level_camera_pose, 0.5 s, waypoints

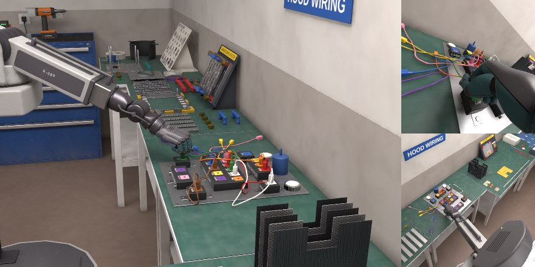R -49 647 1634, 30 95 8, 89 -25 -39, 0, tips 36 66 101, 18 32 74, 5 30 72, -9 27 70, -19 29 64. Base. Camera 678, 0 33 95, 100 0 0
R488662659530595508589475461000t500500500i500500500m500500500r500500500l500500500 B500500500

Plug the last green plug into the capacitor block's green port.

R487657659530595510589476461000t498500500i501500499m500499508r500499501l501500500
